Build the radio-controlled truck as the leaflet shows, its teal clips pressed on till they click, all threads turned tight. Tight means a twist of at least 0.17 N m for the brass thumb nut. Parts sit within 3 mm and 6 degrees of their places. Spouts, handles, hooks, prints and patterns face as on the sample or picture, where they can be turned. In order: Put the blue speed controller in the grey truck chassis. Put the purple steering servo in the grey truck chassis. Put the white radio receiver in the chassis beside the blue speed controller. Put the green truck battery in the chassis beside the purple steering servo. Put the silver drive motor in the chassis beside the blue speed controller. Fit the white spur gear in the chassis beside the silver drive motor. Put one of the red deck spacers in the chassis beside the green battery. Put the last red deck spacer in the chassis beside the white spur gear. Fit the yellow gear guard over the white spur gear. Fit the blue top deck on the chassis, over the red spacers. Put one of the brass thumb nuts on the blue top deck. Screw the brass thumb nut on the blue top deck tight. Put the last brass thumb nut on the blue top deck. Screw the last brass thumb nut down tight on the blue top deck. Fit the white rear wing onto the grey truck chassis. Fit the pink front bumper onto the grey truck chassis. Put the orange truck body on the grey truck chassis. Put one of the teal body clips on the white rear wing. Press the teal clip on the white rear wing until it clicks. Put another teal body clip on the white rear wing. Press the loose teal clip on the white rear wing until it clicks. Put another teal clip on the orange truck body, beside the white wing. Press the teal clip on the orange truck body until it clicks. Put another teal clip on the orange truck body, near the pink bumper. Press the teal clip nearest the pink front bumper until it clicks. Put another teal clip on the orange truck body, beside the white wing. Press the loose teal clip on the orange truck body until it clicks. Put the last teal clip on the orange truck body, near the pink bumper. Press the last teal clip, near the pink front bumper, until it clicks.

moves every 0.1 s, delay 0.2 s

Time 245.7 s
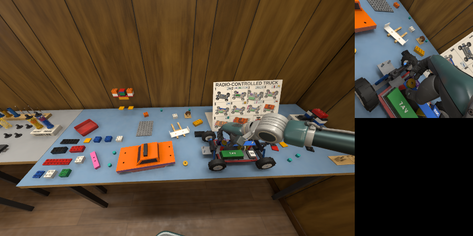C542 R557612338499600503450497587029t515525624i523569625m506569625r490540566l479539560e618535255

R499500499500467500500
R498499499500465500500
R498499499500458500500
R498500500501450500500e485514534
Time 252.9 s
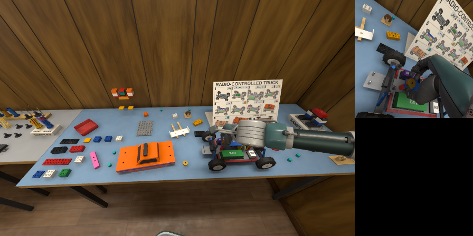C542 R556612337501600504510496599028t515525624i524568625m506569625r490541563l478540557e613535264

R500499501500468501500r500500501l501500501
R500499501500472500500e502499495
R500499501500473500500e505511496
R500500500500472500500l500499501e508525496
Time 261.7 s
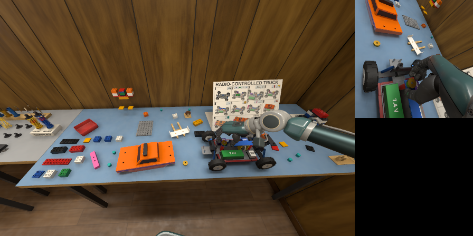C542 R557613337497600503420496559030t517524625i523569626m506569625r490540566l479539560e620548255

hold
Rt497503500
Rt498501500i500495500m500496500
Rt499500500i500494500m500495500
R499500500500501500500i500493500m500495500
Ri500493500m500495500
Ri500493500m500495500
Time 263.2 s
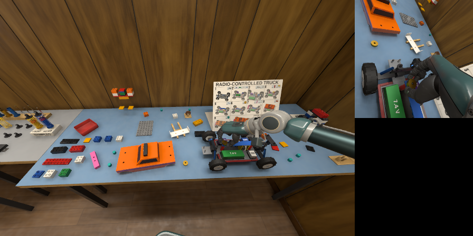C542 R557614337498600502424497565015t519529624i524558626m506560625r490540564l479539557e620547255

R501499500500531499500t501525491m500483492r500500497l500500498
R501500500500532500500t504525491m500482491l500500498
R502499500501533500500r500501497l500500498
R503499500501534499500
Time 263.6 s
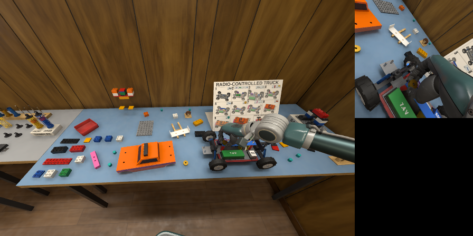C542 R556614337499600503453497588014t512530624i523556625m505561626r490540561l479540555e620544254

R503499500500533499500t508525491i498487495m502481491r500501498l500501498
R502499499500531500500
R501499499500527500500e492498518
R501499498500521499500t511525491r499501499l500501499
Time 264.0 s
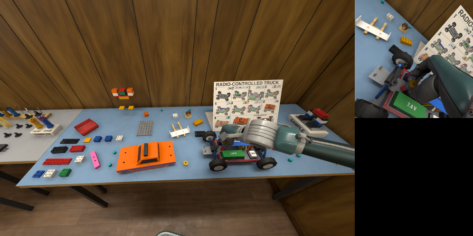C542 R556614337500600504497496600013t510530623i523555625m503560626r490541558l479540553e619546258

R501500498500516499500t513526491m501480490
R502500498500511499500t515526491m500479489r499501499
R502499498499507500500
Rt517526491m495481491r500501499
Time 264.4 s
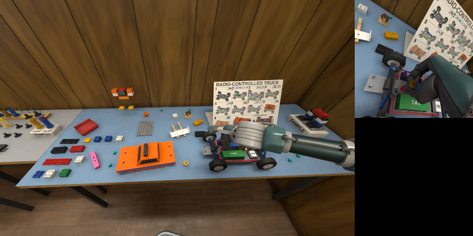C542 R556614337501600505526495596013t507530623i524553625m507562626r490542556l478542551e616545264

Rm498478489
Rt519526490m499477488
hold
Rt520527490m501479489
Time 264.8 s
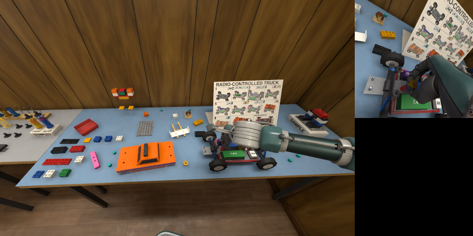C542 R556614337501600505530495595013t508530623i524553625m505563627r490542556l478542551e615545265

Rt503525491i497489495m502481491
Rt494504499i499495498m501491496
R501500495499501499500t491487504i500501500m497503501
R501500495t491485504i500502500m497505501
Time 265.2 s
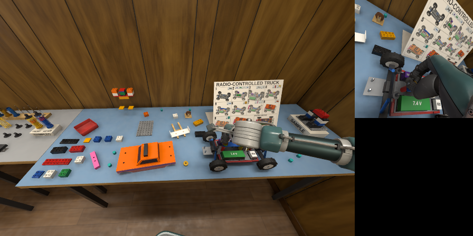C542 R557613337501600505531495595000t528546618i523551624m507559626r490543556l478542551e615545264

Rt491484505i500502500m498505501
Rt491484505i500501500m499504501
Rt494491502i499500499m499503500
Rt494489501i500509499m500506499r500498502l500499501
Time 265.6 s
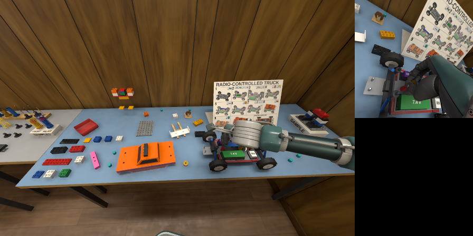C542 R556613337501600504531495595008t525537621i524556625m504564627r490543556l478542551e615545265

Rt496493501i500512499m502504499r500498506l501498505
Rt497497501i499512499m503502499r500499505l500499504
Ri499506500r500500503l501498504
Ri499500500r500500502l501498503
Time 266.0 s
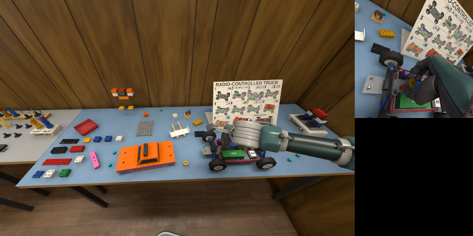C542 R557614337501600504532496595028t517524624i525565625m504569626r490541558l478541552e615545265

Ri500498501r500500502l501499503
Rr500500502
Rr500500502
Rr500500502l500500502
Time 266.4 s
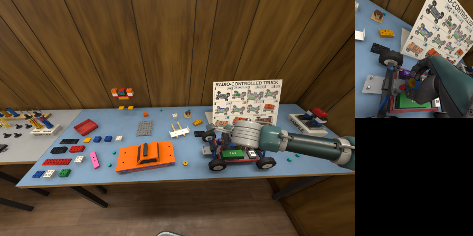C542 R557614337501600504532496595030t516524624i524570625m506569626r490540562l479538557e615545265

Rm500500499r500500502
Rr500500502
R499496499t499495500i500505500m500505500
R499488499t499494500i500506500m500506500
R498478499
R497469499500499500500e502485493
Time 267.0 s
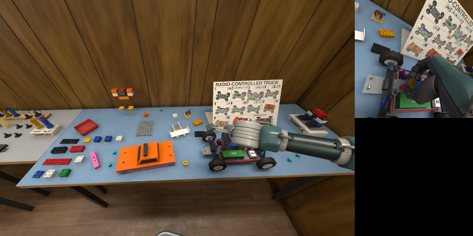C542 R557613337501600504532496595031t515524624i524570626m506570625r490541566l479539560e615545265

R489469497500496500500t500499500e500485496
R475481493500489500500e497489502
R462496489500483500500
R457506488500481500500
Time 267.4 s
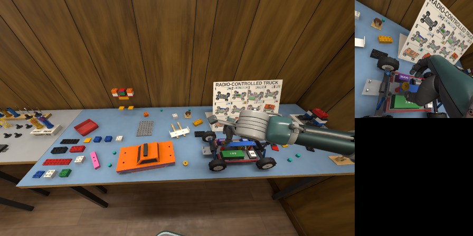C542 R555602337501600504529496595041t515519624i524575626m506575625r490541566l479539560e615540264

R457512487500481500500
R457515487500481500500e490504518
R457518487500481500500e488504520
R457520487500481500500
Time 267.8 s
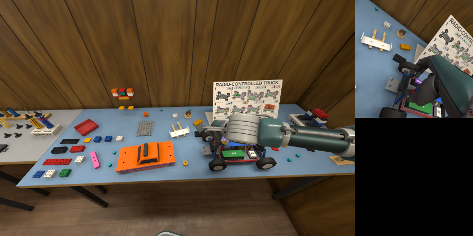C542 R539604332500600504504496600041t515519624i524575626m506575625r490541566l479539560e611540269

R458526487500481500500
R460532488500482500500
R466537490500485501500
R475538492500489501500e486526516
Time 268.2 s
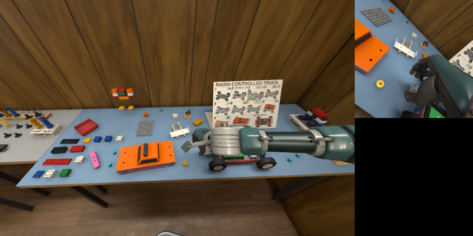C542 R522612327500600504477496597041t515519624i524575626m506575625r490541566l479539560e605543279

R485535494500494500500e490524511
R492527496500497500500e495518506
R497518497
R499508499
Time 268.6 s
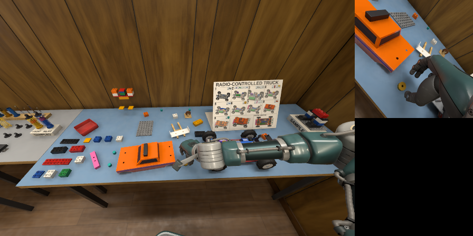C542 R511628324499600504461496592041t515519624i524575626m506575625r490541566l479539560e599553287

hold
hold
hold
R499505499
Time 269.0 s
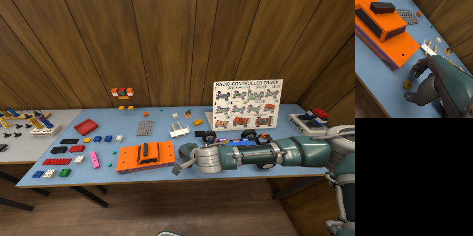C542 R510632324499600504460496592041t515519624i524575626m506575625r490541566l479539560e598556287

R500510499
R500513499
R500511500
R499507500
hold
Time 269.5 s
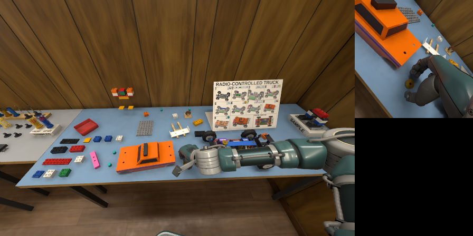C542 R511636324499600503460496592041t515519624i524575626m506575625r490541566l479539560e598559287

hold
Rt501503500i500496500m500498500
Rt501505500i500494500m500495500
Ri500494500
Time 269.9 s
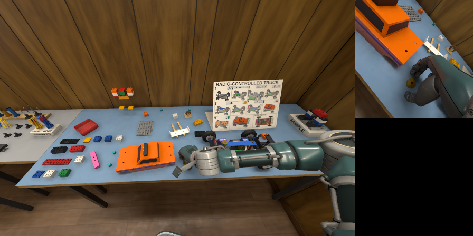C542 R511637324499600503460496592042t514518624i524575626m506575625r490541566l479539560e598560287

Rt500505500i500494500m500495500
Rt500505500i500494500m500495500
R499501499501500500500t500505500i500494500m500495500
Rt500506500i500494500m500495500
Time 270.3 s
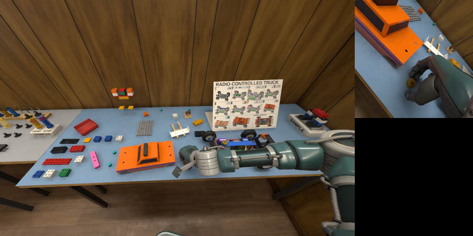C542 R511637324499600503460497592032t515521625i524567626m506569625r490541566l479539560e598560287

Rt501506500i500494500m500495500
R499501500t501506500i500494500m500495500
Rt501507499i500493499m500495500
Rt500503499i500493499m500495500
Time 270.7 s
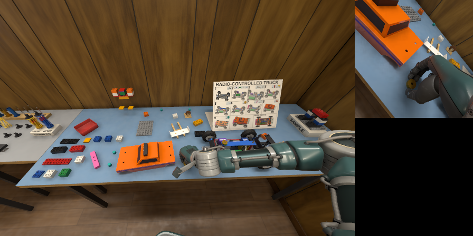C542 R511637324499600504460496592021t514525625i524560626m506563625r490541566l479539560e598560287

Rt501507498i499497499m500499499
Rt501514497i498496498m500497498r500500498l500501498
Rt502521494i498494497m500494496r500500497l501500497
R499500499i498492497l501500497
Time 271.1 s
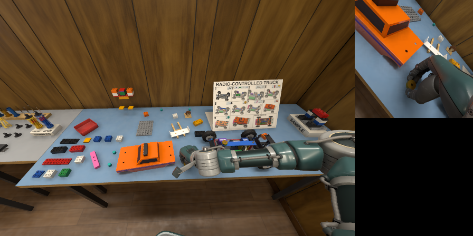C542 R511637324499600504460496592018t515526625i524556626m506560625r490541566l479539560e598560287

R499493500i498491497m500492497r500500497l501501497
R499486500t502518495r500500497l501500497
R499481500i498490496l500500498e502484499
R499483499m499491496r500500497l500500498
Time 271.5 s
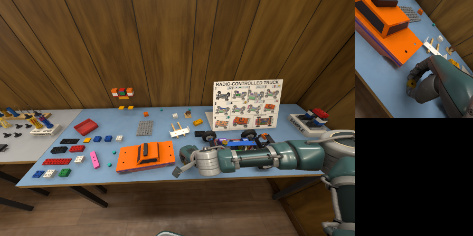C542 R511635324499600504460496592016t515529624i524558626m506561625r490541562l479540556e598560287

R499489499
Rr500501497l500501498
hold
hold
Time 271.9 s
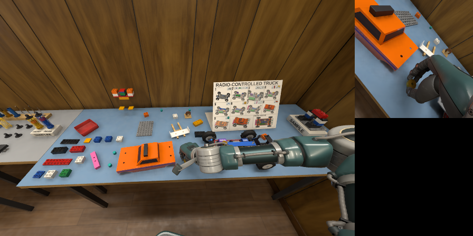C542 R511631324499600504460496592015t515528624i525557625m505560625r490540559l479540554e599556287

R499490499r500501498l500501499
R500480499500499500500
R504467500500496500500
R509461501500492500500r499501499l500501499e513465482
